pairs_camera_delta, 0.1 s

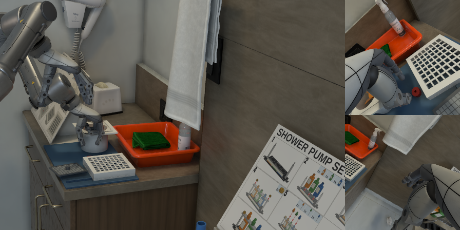R -290 -42 1497, -6 95 32, 93 -6 35, 104, tips 9 -10 133, 25 112 135, 7 113 135, -11 113 131. L -290 95 1977, -6 94 32, -93 7 -37, 19, tips 15 -26 134, 17 -76 135, 7 -47 80, -11 -44 72. Base. Camera 818, 6 -95 -32

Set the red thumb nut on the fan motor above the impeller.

R: position x=+0 y=+0 z=+0 | L: position x=-1 y=+7 z=-2 rotation rx=-0.4 ry=+0.5 rz=+0.0 grip=-1 thumb thumb_x=-1 thumb_y=+0 thumb_z=+0 index index_x=+0 index_y=-1 index_z=+0 middle middle_x=+0 middle_y=+0 middle_z=+0 ring ring_x=+0 ring_y=+0 ring_z=+0 | base forward=+0 left=+0 turn_left=+0.0
